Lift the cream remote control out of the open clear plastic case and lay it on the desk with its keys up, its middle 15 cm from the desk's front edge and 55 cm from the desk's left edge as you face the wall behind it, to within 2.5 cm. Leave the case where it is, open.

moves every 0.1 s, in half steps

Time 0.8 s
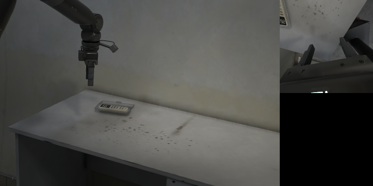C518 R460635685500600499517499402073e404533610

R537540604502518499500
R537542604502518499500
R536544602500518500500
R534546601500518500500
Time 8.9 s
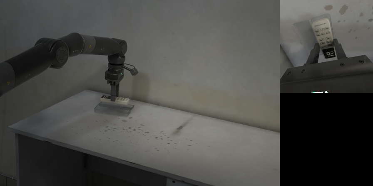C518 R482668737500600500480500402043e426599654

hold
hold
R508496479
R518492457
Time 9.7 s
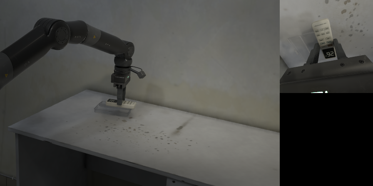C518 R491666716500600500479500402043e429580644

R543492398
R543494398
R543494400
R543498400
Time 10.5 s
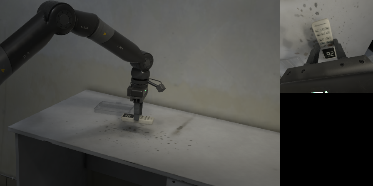C518 R509666675500600500479500402043e436562623

R542518407
R536524414
R528536431
R521544449
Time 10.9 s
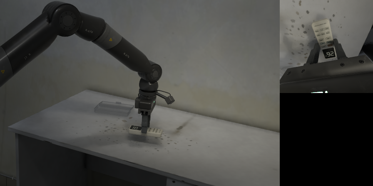C518 R516673658500600500479500402043e441561616

R511548471
R505544487
R501536497
R502524499
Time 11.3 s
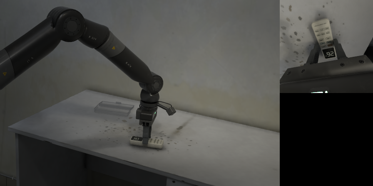C518 R517681656500600500479500402043e445565615

R500510500
hold
hold
R500502500500500500527
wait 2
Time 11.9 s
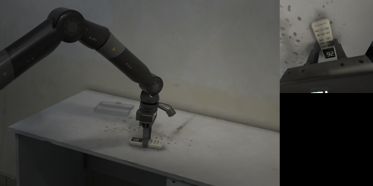C518 R517682656500600500479500402044e445566616

hold
hold
hold
hold
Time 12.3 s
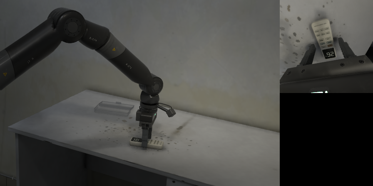C518 R517682656500600500479500402070e445566616

hold
R499488498
R499468498
R497442497
R491422495
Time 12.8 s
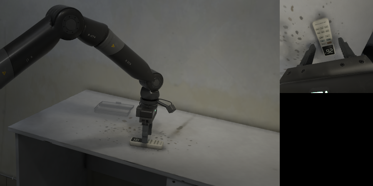C518 R517676655500600500479500402070e443563614

R485412491
R477412488
R475426487
R476444486
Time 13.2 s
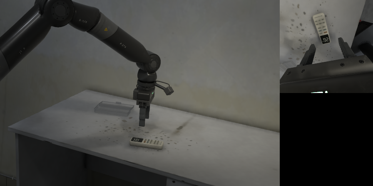C518 R513659653500600500479500402070e436552610

R484468489
R492484497
hold
hold
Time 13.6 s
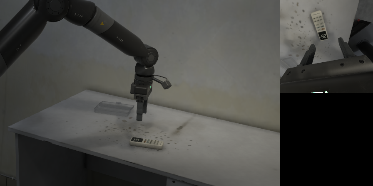C518 R511655652500600500479500402070e433549608

hold
R500500500
hold
hold
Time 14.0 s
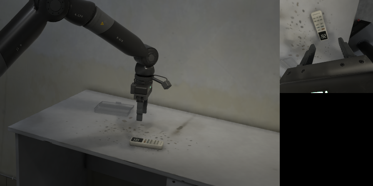C518 R511655652500600500479500402070e433549608

hold
hold
hold
hold
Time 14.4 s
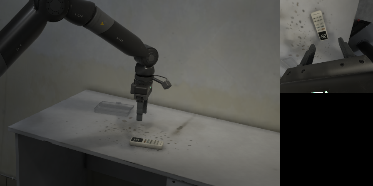C518 R511655652500600500479500402070e433549608

done
